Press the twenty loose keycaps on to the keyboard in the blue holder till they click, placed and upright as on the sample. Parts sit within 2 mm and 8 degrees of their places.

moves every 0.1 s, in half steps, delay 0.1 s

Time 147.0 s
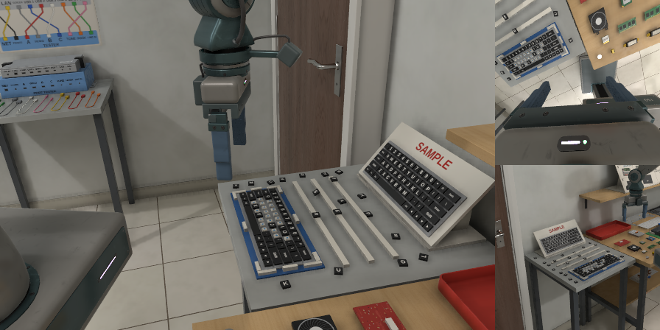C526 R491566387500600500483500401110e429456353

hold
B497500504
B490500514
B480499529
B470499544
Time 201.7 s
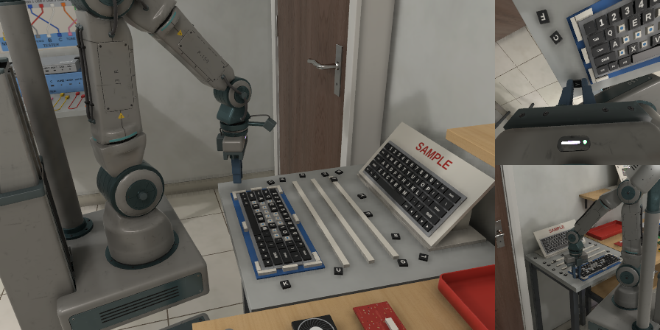C526 R490623478499600501479501402016e435506441

R550488409500580500500
R552494409500582500500
R552502409498584499500
R551510411498582499500
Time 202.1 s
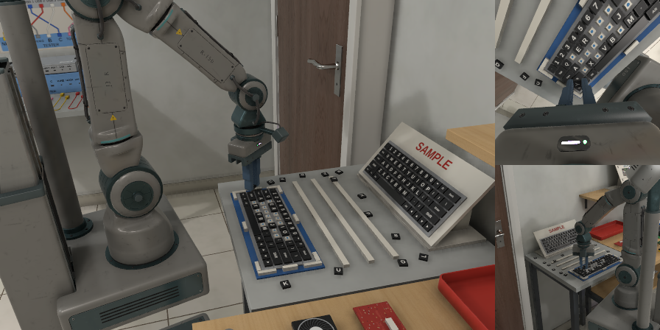C526 R500620460499600501430500429016e436506440

R549516413498578499500
R544520422498570499500
R533522443498552499500
R520522464500532500500
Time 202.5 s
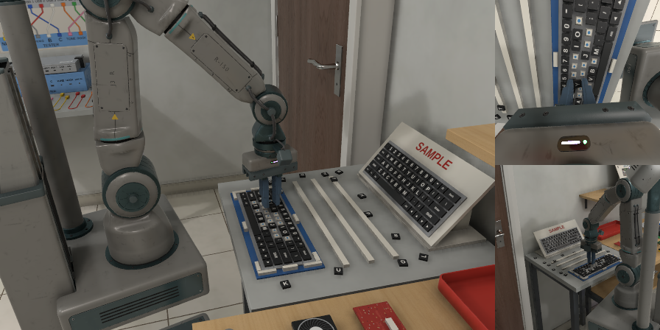C526 R509624443499600500404500474016e445507441

R507514483500516500500
hold
R500500500
hold
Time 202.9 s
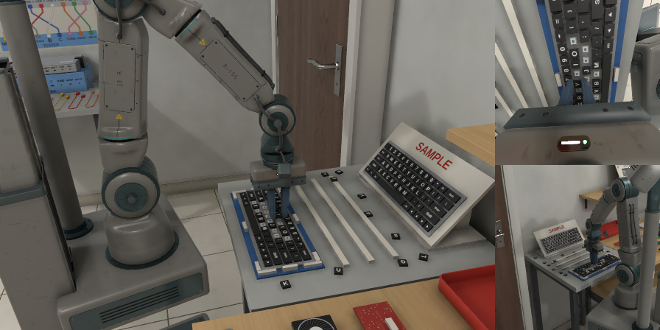C526 R511626440499600500401500484016e447507441

hold
hold
hold
R499504502
R499508502
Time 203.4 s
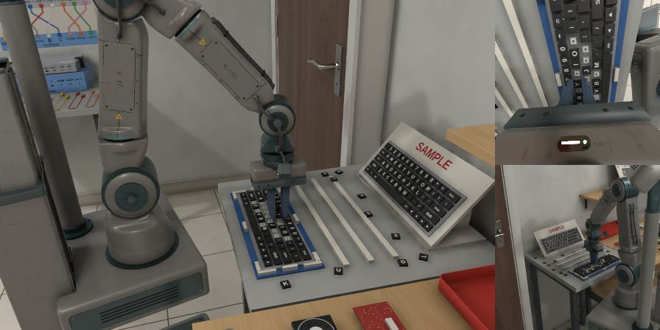C526 R511626440499600500401500484016e447507441

hold
R500502500501500498510
R500500500501500498506
hold
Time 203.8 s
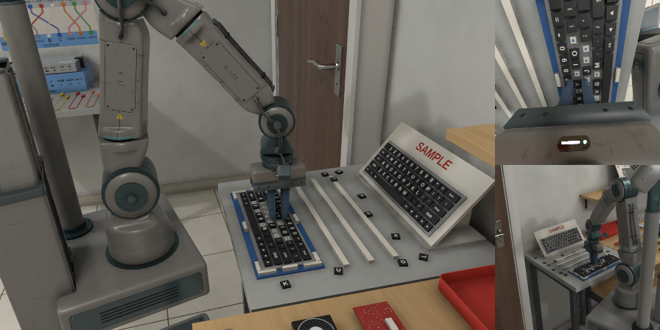C526 R511627440500600500401500484022e448507442

hold
R500498500
R500492500
R500488500500500500486
hold
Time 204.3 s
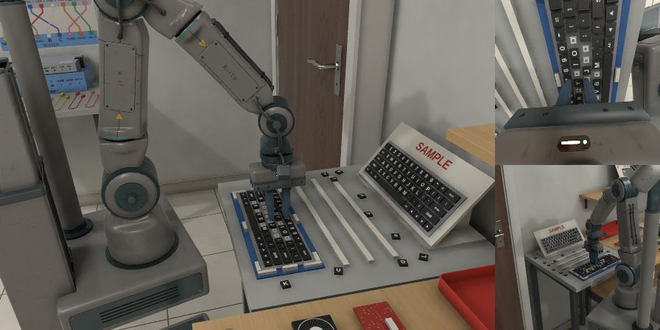C526 R511626440500600500401500484008e447507441

hold
R500512500
R500520500
R500518500
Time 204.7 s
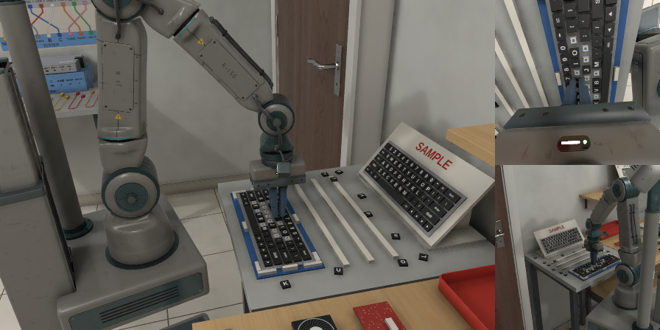C526 R511627440500600500401500483005e448507442

hold
hold
R500496500
R503484503499496502521
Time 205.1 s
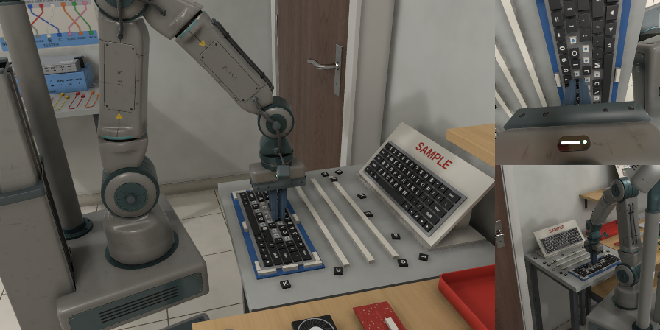C526 R511627440500600500401500484005e448507442

R519474521500480500500
R537472541500460500500
R562478564500436500500
R576484579500420500500
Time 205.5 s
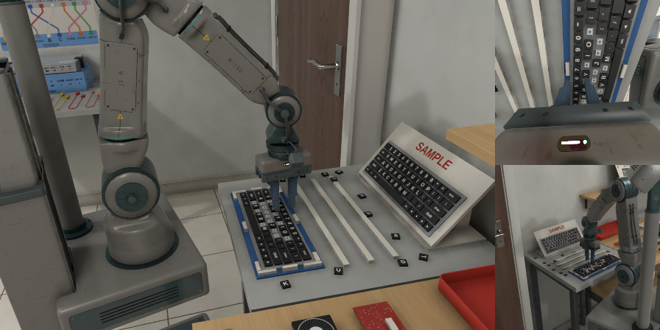C526 R518622447500600500409500459026e450507443

R583490589500412500500
R583494589500412500500
R583500589500412500500
R583504587501412498500
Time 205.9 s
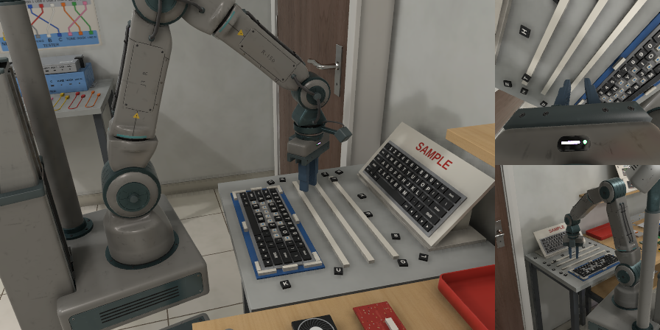C526 R533621463499600500443499418026e461510448

R578506584501416498500
R571508575501424498500
R552512554500444500500
R531512533500464500500
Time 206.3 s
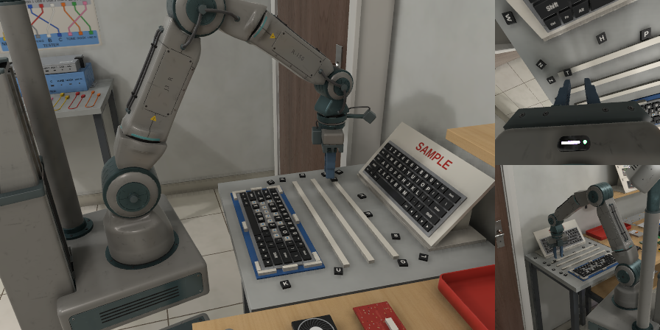C526 R549623480499600499500499400026e478518456

R514506515
R505502506503494499500
hold
hold
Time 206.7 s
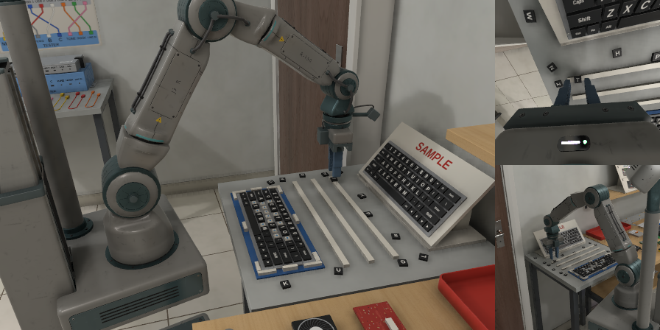C526 R551624482500600500508500400026e480520456

hold
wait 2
R501512498498502499500
R501524498
R500524500500502500500
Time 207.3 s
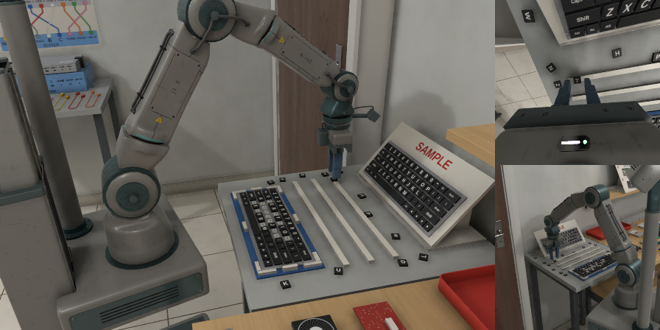C526 R551625482500600500507500400026e480520456

R500514500
R498506499
hold
hold
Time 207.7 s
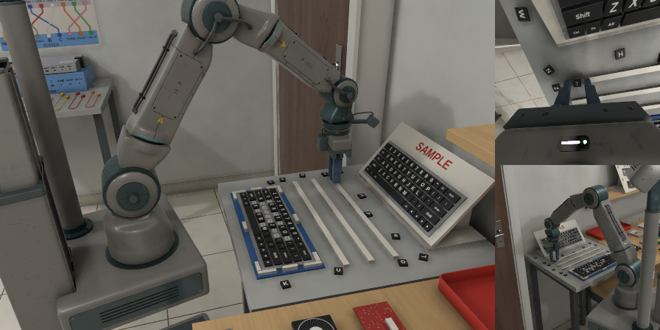C526 R551628482500600500506500400026e482521457

hold
R500500500500500500486
hold
hold
hold
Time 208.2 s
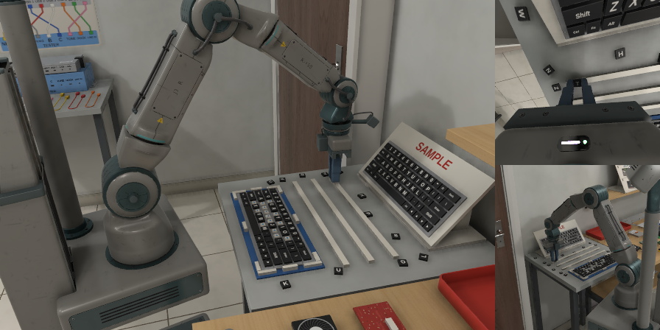C526 R551628482500600500506500400015e481521457

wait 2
R500490500
R497478497
R482472484
R461472464500498500500
R439476443500494500500
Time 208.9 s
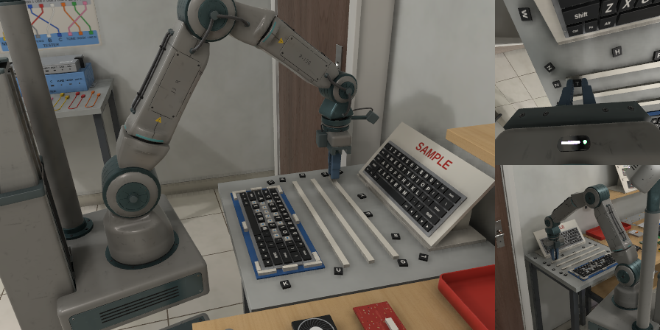C526 R549624481500600500506500400015e479519456

R424482428499494502500
R416490421499494502500
R414496420499494502500
R414502422500494500500
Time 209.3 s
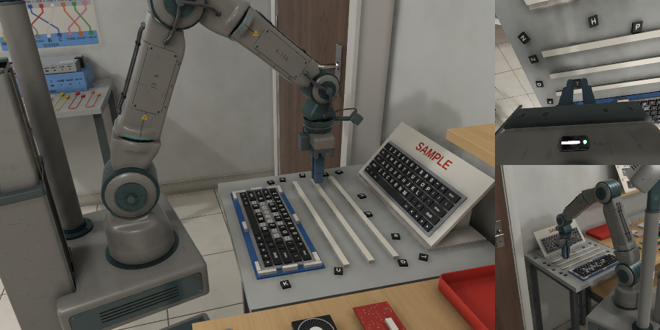C526 R533621466500600500511500401015e461510447

R415508423498494499500
R421514426497494501500
R429520433499494502500
R446522451
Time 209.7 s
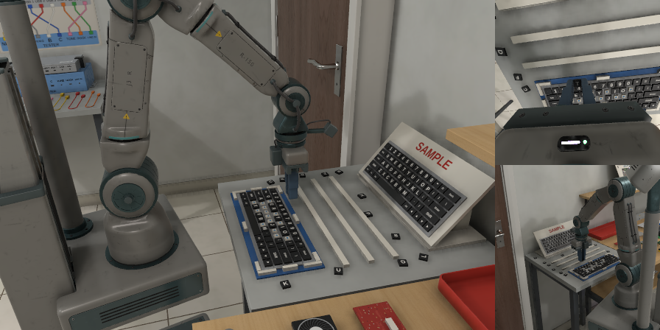C526 R516623451500600500515500401015e448507442

R466522468500498500500
R486514485
hold
R500500500
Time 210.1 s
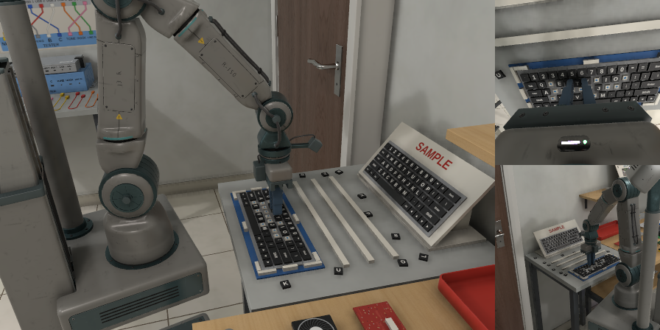C526 R510626445500600500516500401015e446507441

hold
hold
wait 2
R502504501
R502506501
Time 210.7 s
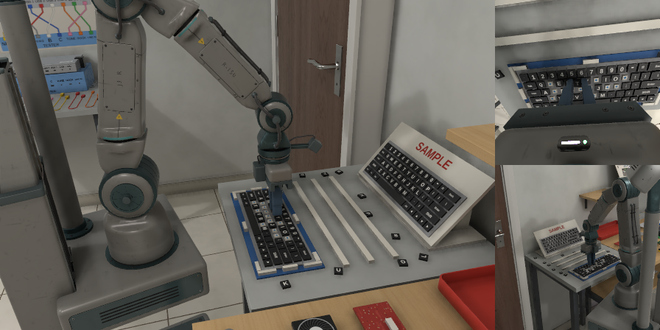C526 R510626445500600500516500401015e446507441

hold
R500502500500500500510
R500500500500500500506
hold
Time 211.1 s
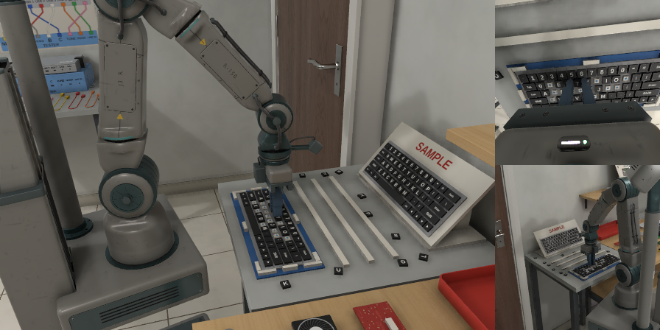C526 R510627445500600500516500401024e447507441

hold
hold
R500494500
R500488500500500500486
hold
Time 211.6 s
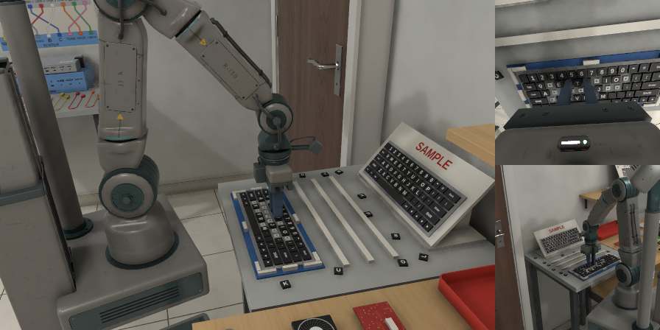C526 R510626445500600500516500401007e446507441

R500498500
R500512500
R500520500
R500518500
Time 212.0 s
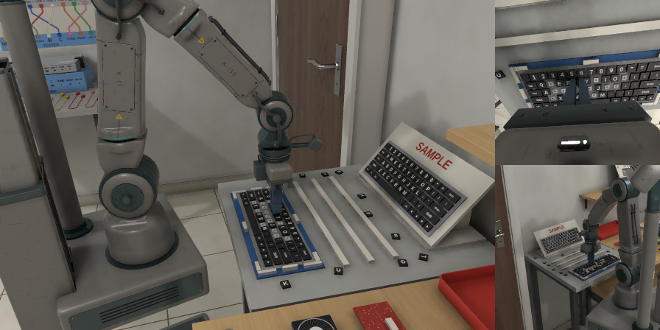C526 R510626445500600500516500401005e447507441

hold
hold
R500496500
R504484499500498500521
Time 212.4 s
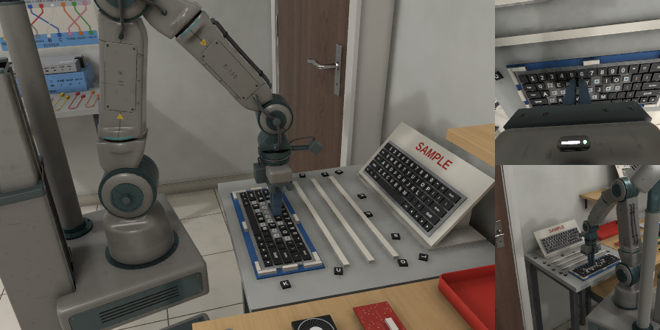C526 R510627445500600500516500401005e447507441

R525474500
R551472499500496500500
R580478498500494500500
R600484496500492500500
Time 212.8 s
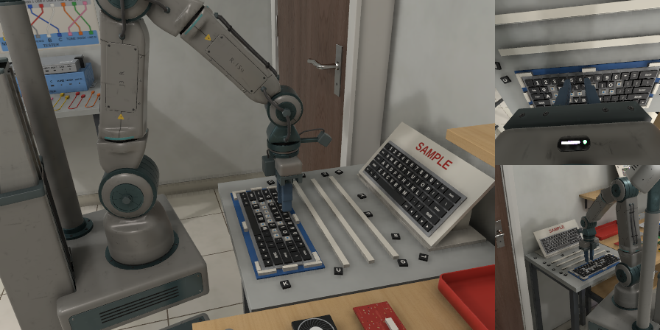C526 R517623445500600500519500402026e448507442

R611490495500492500500
R613496496500492500500
R613500496500492500500
R610504497501492498500
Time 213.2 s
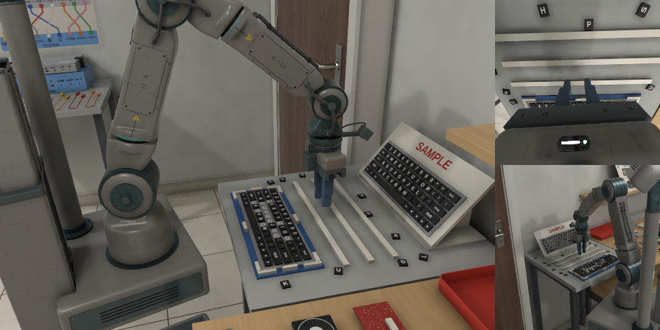C526 R539621444499600500524500403026e465511443

R606512498501492498500
R593516498501494498500
R570520497500494500500
R542520499
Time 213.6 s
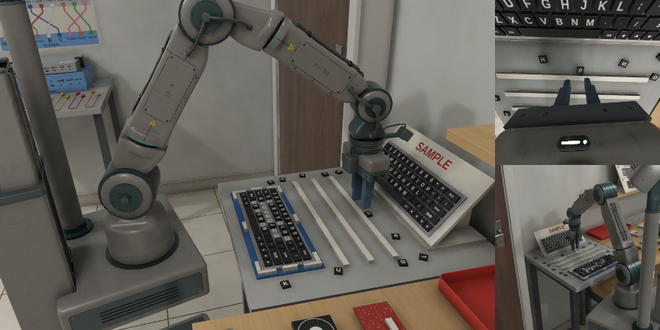C526 R561624443499600500529501404026e485521443

R519512500
R506504500
hold
hold
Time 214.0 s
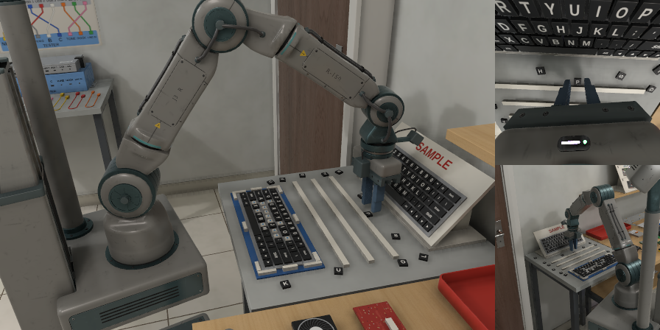C526 R563625443499600500530500405026e487523444

hold
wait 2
R499514502
R497526501499502497500
R497526501
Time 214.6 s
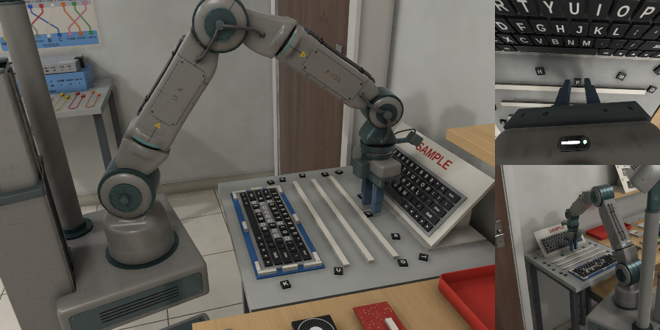C526 R563628443500600500530500404026e488523444

R500514500
hold
hold
R500500500
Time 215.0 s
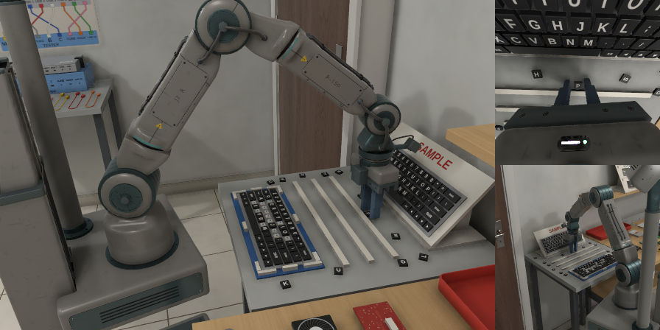C526 R563630443500600500529500404026e489524444

R500500500500500500486
hold
hold
hold
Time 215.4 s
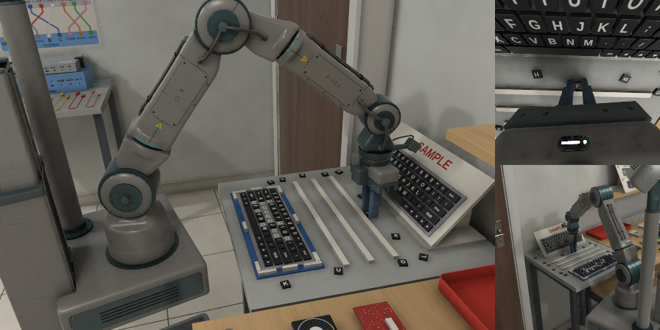C526 R563630443500600500529500404015e489524444

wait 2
R500486500
R494472498
R471462486500502500500
R441462473500504500500
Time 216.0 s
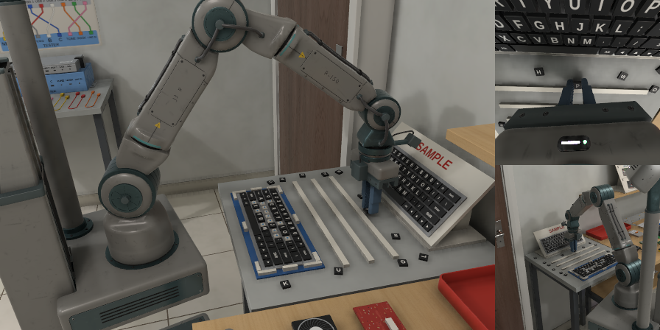C526 R561625443500600500529499404015e485521444

R409468456500508500500
R387478447499510502500
R373490443501510503500
R373500443501508503500
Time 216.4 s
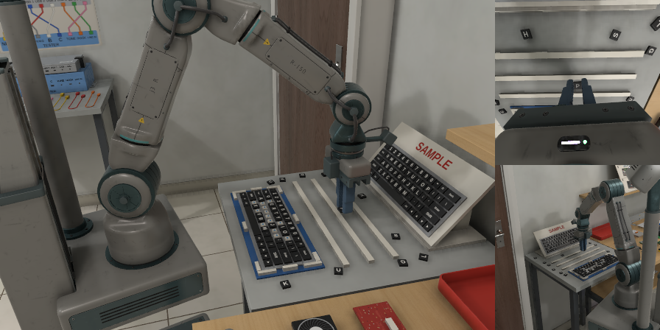C526 R540621433501600500523500403015e467512440

R379512445499508502500
R392520451499508502500
R421526464499506502500
R451524476499506502500
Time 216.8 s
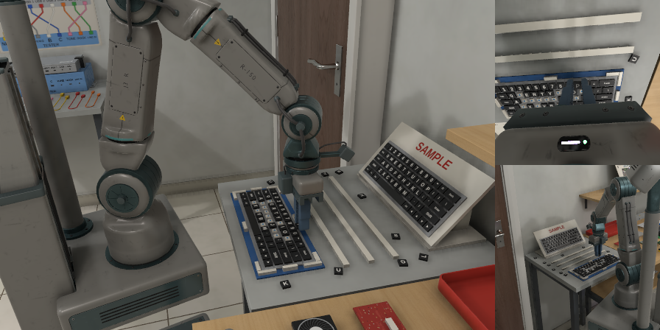C526 R518624423500600500518500402015e453508438

R478516489
R493506496
hold
hold
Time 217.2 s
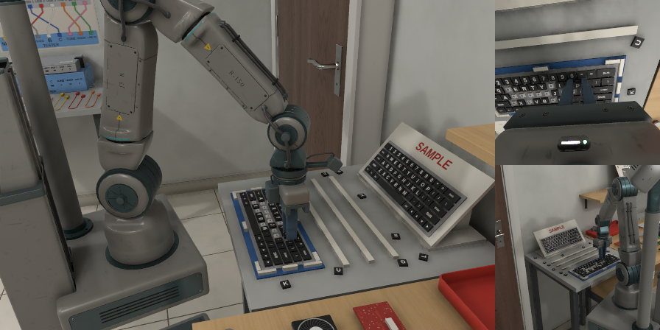C526 R515626422500600500516500401015e453508438

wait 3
R500504500
R500508500
hold
R500502500500500500510
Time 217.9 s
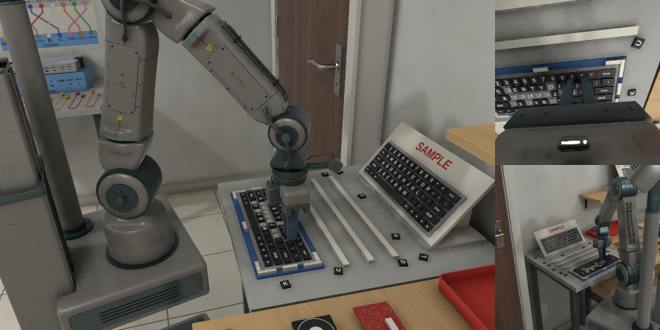C526 R515627422499600500516500401015e454508438

R500500500500500500506
hold
hold
R500498500
